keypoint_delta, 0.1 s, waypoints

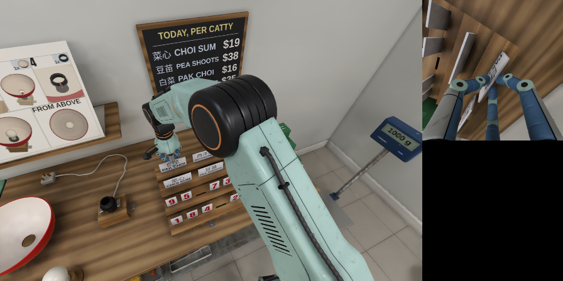R -159 613 443, 0 100 -1, -37 1 93, 14, tips 0 -14 147, 13 7 147, -14 8 147. Base. Head -10 48. Camera 1535, 0 74 67, 100 0 0

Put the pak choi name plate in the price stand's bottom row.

R501507498495500512505499489t500506500i495497500m506496500 B500499500 E500501
